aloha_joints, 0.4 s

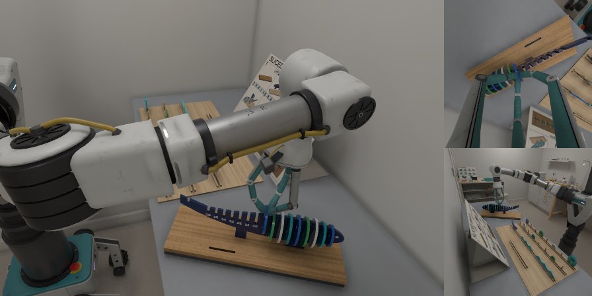R joints 127 54 -112 59 -75 102 89, 631 -439 985, -6 3 -100, -7 100 4, 1, tips 0 -6 198, 8 5 200, -4 1 199. Torso joints 226. Base. Camera 386 -779 1429, 29 76 -59, 95 -32 5
[2.208, 0.942, -1.952, 1.030, -1.310, 1.775, 1.559, 0.00, 0.000, -0.006, 0.198, 0.008, 0.005, 0.200, -0.004, 0.001, 0.199, 0.226, 0.000, 0.000, 0.000]

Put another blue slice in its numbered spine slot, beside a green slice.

[2.200, 0.944, -1.951, 1.031, -1.310, 1.767, 1.560, 0.03, 0.000, 0.005, 0.193, -0.010, -0.008, 0.191, 0.010, -0.002, 0.193, 0.226, 0.000, 0.000, 0.000]
